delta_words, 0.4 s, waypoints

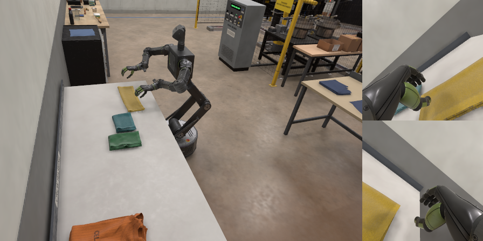R -463 1081 2214, -56 79 -25, -72 -62 -32, 40, tips 14 19 124, 21 74 125, 4 74 125, -13 75 122, -28 77 110. L -284 1082 1860, -56 79 -25, 72 61 32, 40, tips 15 -19 124, 21 -74 125, 4 -74 125, -13 -75 122, -28 -77 110. Base. Camera 2001, 5 58 81, 100 -8 0

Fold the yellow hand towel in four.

R left 4 up 4 away 18 tipaway 0 open 1t500501500i500500500m500499500r500499500l500500500 L left 11 up 7 away 18 cw 6 tipright 3 open 1t500501500i500499500m500499500r500500500l500499500
